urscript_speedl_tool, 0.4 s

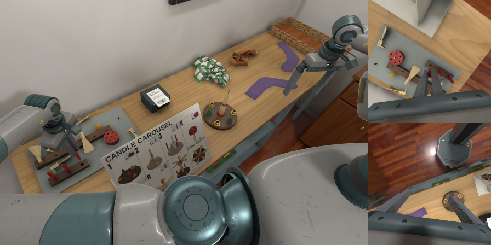R 527 559 604, 0 100 0, -98 0 -18, 128. L -362 741 385, 0 100 0, -20 0 -98, 12. Base. Camera 885, 7 80 59, 100 -9 0

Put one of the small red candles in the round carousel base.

speedl(in_tool([-0.001, -0.001, 0.000, 0.00, 0.00, 0.00]), a=5) # right
rq_move(0) # right
speedl(in_tool([0.173, -0.188, -0.045, 0.00, 0.00, 0.00]), a=5) # left
rq_move(238) # left
set_base([0.000, 0.000, 0.000])
